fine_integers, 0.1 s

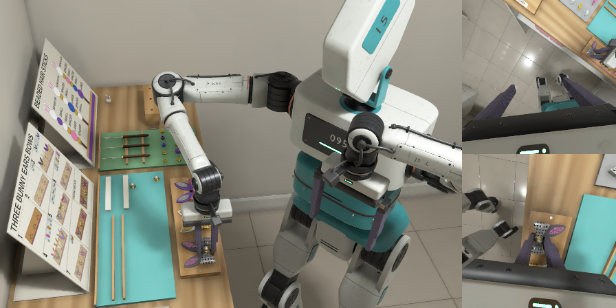R 380 -222 39, 0 0 -100, 75 -66 0, 29. L 347 136 358, 0 0 -100, 0 -100 0, 128. Base. Camera 1140 437 1235, -60 -47 -65, -64 77 4
37979,-22157,3891,-28583,-13013,33,2884,34698,13608,35829,31414,-11,-6,12800,0,0,0

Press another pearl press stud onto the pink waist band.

37967,-22256,4891,-28527,-13138,33,2884,34700,13609,35822,31413,-9,-6,12800,7,4,2
